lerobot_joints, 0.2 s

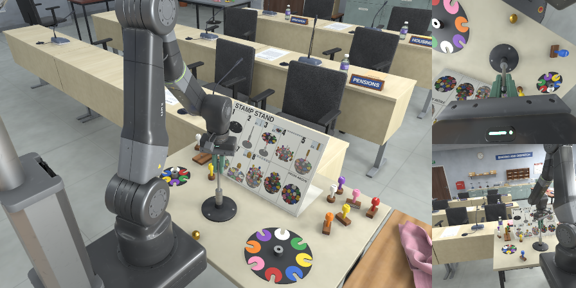R joints -19 24 116 0 40 167, 386 42 184, 0 0 -100, -52 85 0, 9. Torso joints 524. Base. Camera -223 -562 850, 59 59 -55, 70 -71 -2
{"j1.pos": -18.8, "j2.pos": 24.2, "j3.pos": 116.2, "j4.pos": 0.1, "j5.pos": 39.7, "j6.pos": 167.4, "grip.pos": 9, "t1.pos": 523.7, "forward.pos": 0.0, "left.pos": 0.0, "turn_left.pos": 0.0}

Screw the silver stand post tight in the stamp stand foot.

{"j1.pos": -18.7, "j2.pos": 24.2, "j3.pos": 116.2, "j4.pos": 0.1, "j5.pos": 39.7, "j6.pos": 167.9, "grip.pos": 33, "t1.pos": 523.7, "forward.pos": 0.0, "left.pos": 0.0, "turn_left.pos": 0.0}
